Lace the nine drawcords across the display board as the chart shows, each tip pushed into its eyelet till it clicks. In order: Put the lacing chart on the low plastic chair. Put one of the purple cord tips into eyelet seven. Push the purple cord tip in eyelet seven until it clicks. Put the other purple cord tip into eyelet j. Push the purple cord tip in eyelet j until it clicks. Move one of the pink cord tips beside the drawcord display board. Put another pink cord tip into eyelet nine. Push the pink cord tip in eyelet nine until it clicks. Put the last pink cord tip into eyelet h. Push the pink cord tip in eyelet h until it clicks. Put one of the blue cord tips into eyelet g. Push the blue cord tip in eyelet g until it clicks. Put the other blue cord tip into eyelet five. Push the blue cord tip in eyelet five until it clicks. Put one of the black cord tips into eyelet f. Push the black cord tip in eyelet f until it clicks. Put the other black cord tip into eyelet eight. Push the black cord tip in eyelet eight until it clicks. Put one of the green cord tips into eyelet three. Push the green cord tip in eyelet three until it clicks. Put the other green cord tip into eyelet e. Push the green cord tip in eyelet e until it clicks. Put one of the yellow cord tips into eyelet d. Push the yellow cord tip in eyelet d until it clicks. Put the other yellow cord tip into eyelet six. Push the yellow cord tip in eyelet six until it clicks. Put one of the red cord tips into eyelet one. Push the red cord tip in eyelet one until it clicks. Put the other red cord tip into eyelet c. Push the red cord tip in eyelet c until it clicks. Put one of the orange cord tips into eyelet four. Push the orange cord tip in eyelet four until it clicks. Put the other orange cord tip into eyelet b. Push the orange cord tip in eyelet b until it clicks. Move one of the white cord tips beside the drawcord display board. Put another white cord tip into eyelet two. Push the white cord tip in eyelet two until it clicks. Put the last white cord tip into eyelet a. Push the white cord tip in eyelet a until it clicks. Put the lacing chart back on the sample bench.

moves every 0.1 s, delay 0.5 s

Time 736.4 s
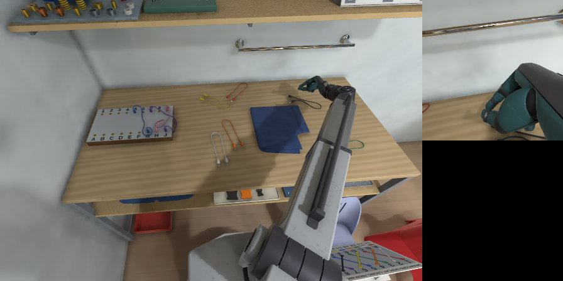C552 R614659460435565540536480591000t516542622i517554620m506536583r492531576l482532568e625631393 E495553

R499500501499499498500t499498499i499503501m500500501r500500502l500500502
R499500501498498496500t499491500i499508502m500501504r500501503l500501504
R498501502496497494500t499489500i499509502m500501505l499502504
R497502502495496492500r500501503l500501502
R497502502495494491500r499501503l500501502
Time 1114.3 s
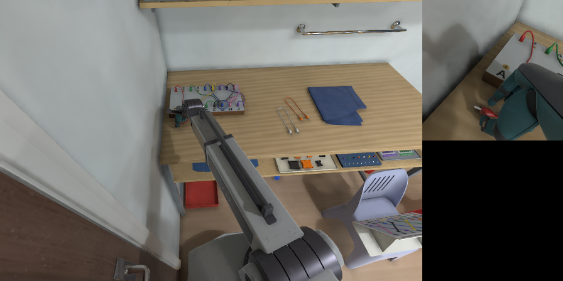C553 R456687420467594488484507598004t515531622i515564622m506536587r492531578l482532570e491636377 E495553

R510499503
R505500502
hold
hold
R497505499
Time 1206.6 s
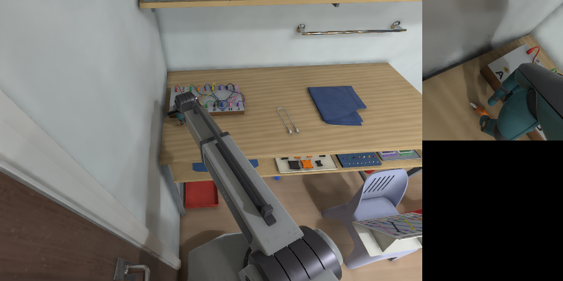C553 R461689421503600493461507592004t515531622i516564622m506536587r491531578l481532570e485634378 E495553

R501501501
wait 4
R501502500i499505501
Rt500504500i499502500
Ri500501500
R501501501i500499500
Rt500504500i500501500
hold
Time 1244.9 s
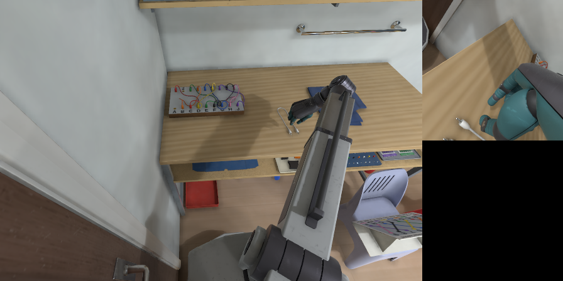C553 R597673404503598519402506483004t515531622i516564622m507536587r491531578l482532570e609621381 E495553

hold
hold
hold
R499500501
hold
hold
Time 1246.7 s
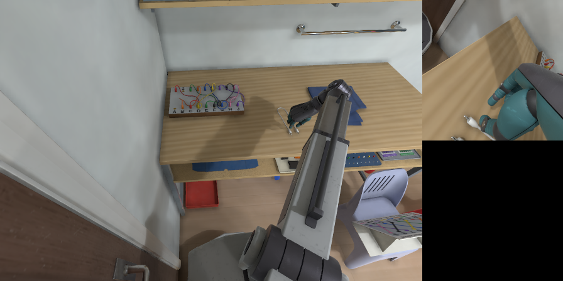C553 R597676404504598518402507483004t515531622i516564622m507536587r491531578l482532570e609623382 E495553

R501513504
R500507502
hold
hold
hold
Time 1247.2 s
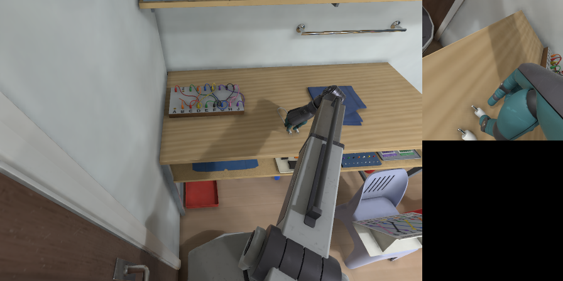C553 R598689409503598518402507482004t515531622i516564622m507536587r491531578l482532570e610633387 E495553

hold
R500501500
hold
R500502501
Ri500499500
Ri500498499
R500501501i500504501
Rt500504500i500502501
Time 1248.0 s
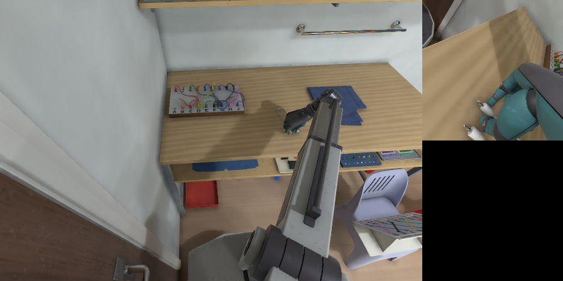C553 R598690409503598518402507482004t515531622i516564622m507536587r491531578l482532570e610635387 E495553

Ri500503501
Rt500504500i499500500
Rt500504500i500498499
Ri500496499
Rt499503500i500498500
Rt500504500i500502500
Rt500499500i500504501
R500502501t501503498i500502500m500500499r500500498
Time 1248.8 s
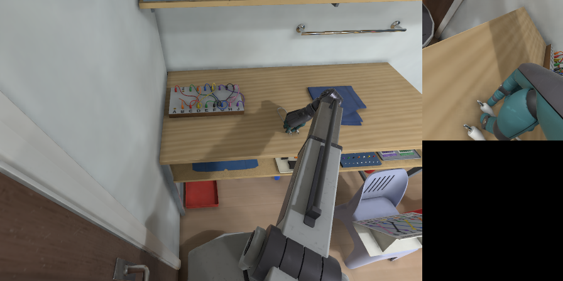C553 R598690409503598518402507482000t515535622i515564622m507536587r491531578l482532570e610635387 E495553

Rt501506497i501498499m500498496r500499496l501499497
Rt501510497i501494499l502499496
R500501500t500508498m500498496r500499496
Rt500506499m500498496r500499496l502499496
Rm500498496r500499496l501499496
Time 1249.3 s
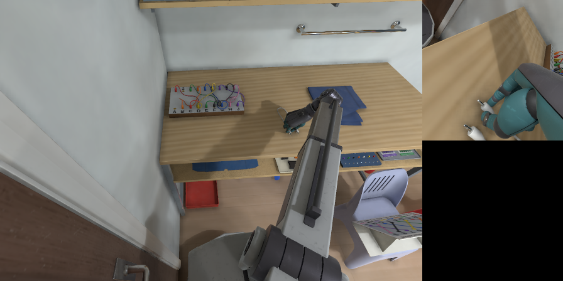C553 R598690409503598518402507482000t515537622i516563622m507536587r491531578l482532570e611635387 E495553

R500501501t500507498m500498496r500499496
Rm500499496r500499496l501500497
Rm500499496r500499496
hold
Rm501499496r500499496l500501499
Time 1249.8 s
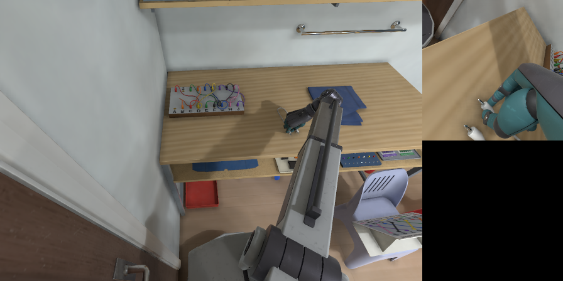C553 R598690409503598518402507482000t515540621i516562622m506535583r492530574l483531565e611635387 E495553

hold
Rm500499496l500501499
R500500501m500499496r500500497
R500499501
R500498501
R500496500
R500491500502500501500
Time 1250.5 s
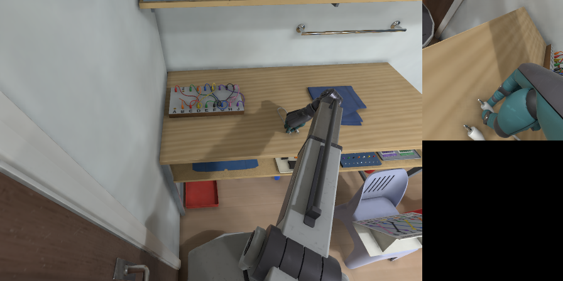C553 R598690409504598518402507482000t515540622i516562622m507533577r492528568l483531559e610635387 E495553

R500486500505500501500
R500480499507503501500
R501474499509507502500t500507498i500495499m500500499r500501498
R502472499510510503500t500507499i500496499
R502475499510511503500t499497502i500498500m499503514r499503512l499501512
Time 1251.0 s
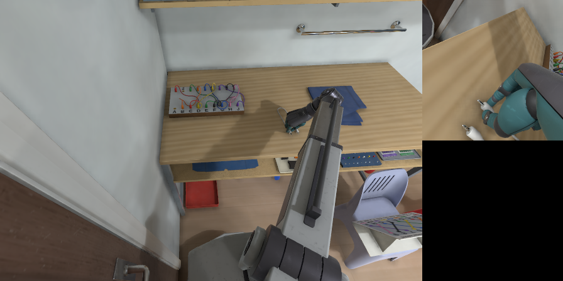C553 R598688409503598520402507482000t515540622i516562622m507533574r492528567l483531559e611633386 E495553

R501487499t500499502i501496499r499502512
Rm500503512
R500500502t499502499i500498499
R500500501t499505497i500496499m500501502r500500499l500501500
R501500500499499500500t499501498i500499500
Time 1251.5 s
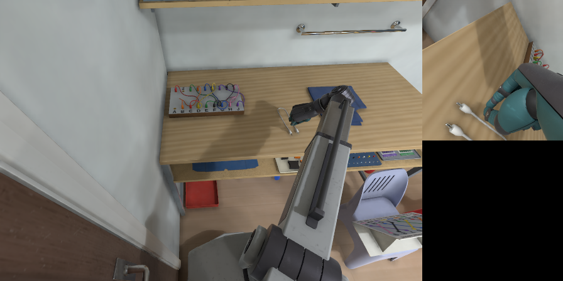C553 R598675409503594535400505497000t515544621i517557621m506534575r492529568l483531560e611624375 E495553

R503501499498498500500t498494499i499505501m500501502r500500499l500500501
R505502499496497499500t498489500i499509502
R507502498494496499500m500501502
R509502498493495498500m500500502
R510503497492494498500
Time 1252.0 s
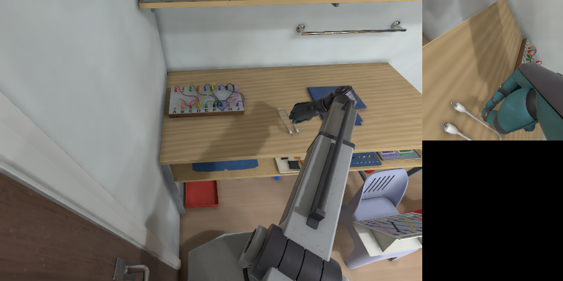C553 R599674409503593536400504497000t517542622i517555621m506535583r491531578l482532569e611623374 E495553

R509502497492494498500
R508502498493495498500
R505502499495497499500
R503501500497498499500
R502500500
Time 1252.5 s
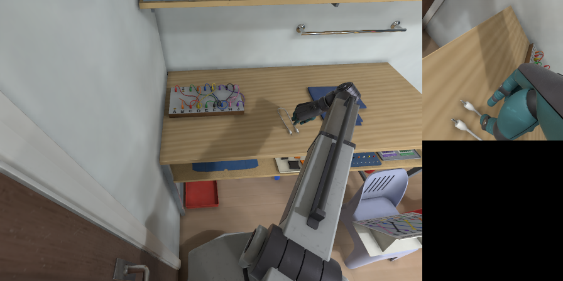C553 R603675407503597526401506488003t515532622i516563622m506536587r491531578l481532570e615622380 E495553

hold
hold
hold
R500507503
R501515507
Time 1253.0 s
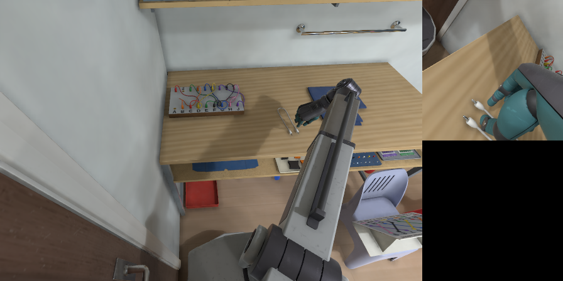C553 R606675406504598519402507482003t515532622i516564622m506536587r491531578l481532570e617622384 E495553

R502521510
R502524511
R502523509
R501519506
R500513503
R500507502
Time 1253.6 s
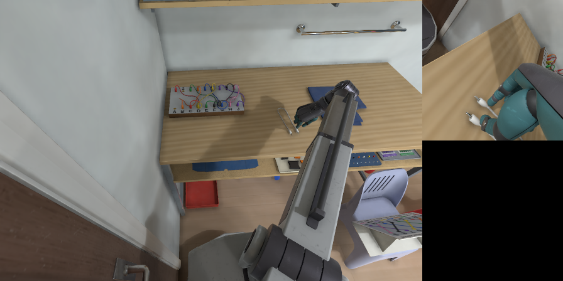C553 R606681408504598518402507482003t515532622i516564622m506536587r491531578l481532570e618627386 E495553

R500503501500501500500
hold
hold
Ri499501500
R500501501
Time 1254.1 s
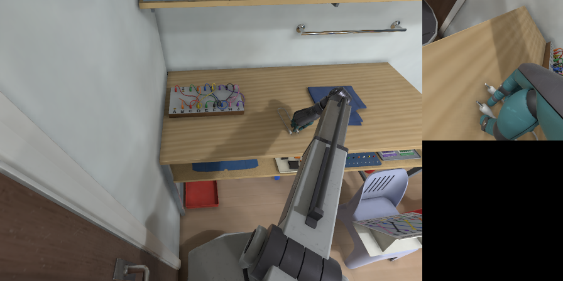C553 R607690411504598518402507482003t515532622i516563622m506536587r491531578l481532570e619635389 E495553

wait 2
R500502501
Ri499502500
Rt500503500i500497499
R500501501t500505500i500495499
Ri500497499
Rt500504500i500502500
Rt500504500
Rt500504500i499504501
Rt500499500i499506501
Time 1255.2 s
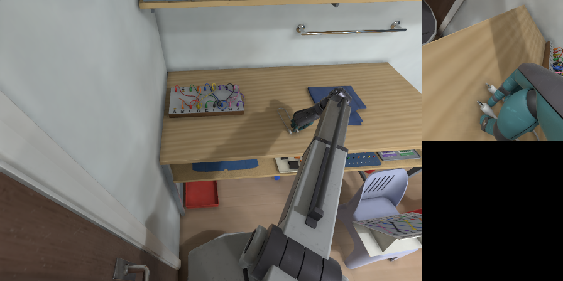C553 R606689408504598518402507484000t515535622i516561622m506536587r491531578l481532570e618634386 E495553

R499502501t501503499i500503501m500500499l501500500
Rt501506497i500499500m500498496r500499496l502500497
Rt501509497i501497499l502499496
R500501501t501509497i501496499m500498496r500499496
Rt500508498m501498496r500499496l502499496
